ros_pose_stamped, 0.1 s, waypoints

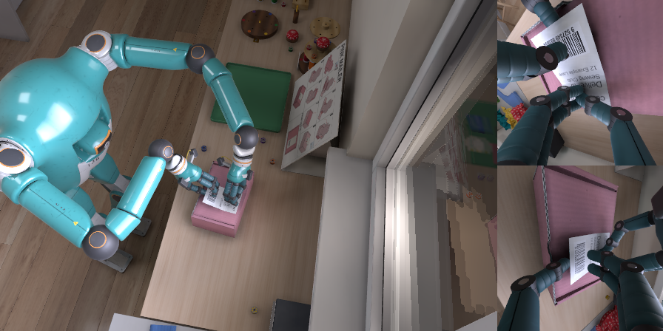R 535 11 927, 56 11 -82, 81 14 57, 25, tips 0 -23 145, 12 18 146, -12 19 146. L 618 19 910, 3 -47 -88, 26 86 -45, 0, tips 0 2 142, 12 -4 145, -12 -3 146. Base. Camera 869 -589 2234, -17 48 -86, 93 38 3
right_pose: {position: {x: 0.5353, y: 0.0105, z: 0.9270}, orientation: {x: 0.612, y: 0.732, z: 0.232, w: 0.188}}
right_gripper: {position: 0.0247}
right_thumb: {thumb_x: 0.0000, thumb_y: -0.0234, thumb_z: 0.1448}
right_index: {index_x: 0.0115, index_y: 0.0184, index_z: 0.1462}
right_middle: {middle_x: -0.0115, middle_y: 0.0186, middle_z: 0.1464}
left_pose: {position: {x: 0.6184, y: 0.0195, z: 0.9095}, orientation: {x: 0.121, y: 0.963, z: -0.237, w: 0.046}}
left_gripper: {position: 0.0000}
left_thumb: {thumb_x: 0.0000, thumb_y: 0.0024, thumb_z: 0.1424}
left_index: {index_x: 0.0115, index_y: -0.0037, index_z: 0.1450}
left_middle: {middle_x: -0.0115, middle_y: -0.0028, middle_z: 0.1458}
base: {forward: 0.0000, left: 0.0000, turn_left: 0.000}

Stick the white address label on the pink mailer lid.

right_pose: {position: {x: 0.5201, y: 0.0108, z: 0.9270}, orientation: {x: 0.601, y: 0.760, z: 0.198, w: 0.150}}
right_gripper: {position: 0.0230}
right_thumb: {thumb_x: 0.0000, thumb_y: -0.0207, thumb_z: 0.1449}
right_index: {index_x: 0.0115, index_y: 0.0187, index_z: 0.1462}
right_middle: {middle_x: -0.0115, middle_y: 0.0188, middle_z: 0.1464}
left_pose: {position: {x: 0.6166, y: 0.0210, z: 0.8964}, orientation: {x: 0.122, y: 0.965, z: -0.229, w: 0.043}}
left_thumb: {thumb_x: 0.0000, thumb_y: -0.0020, thumb_z: 0.1406}
left_index: {index_x: 0.0115, index_y: 0.0047, index_z: 0.1427}
left_middle: {middle_x: -0.0115, middle_y: 0.0045, middle_z: 0.1424}
base: {forward: 0.0000, left: -0.0001, turn_left: 0.000}
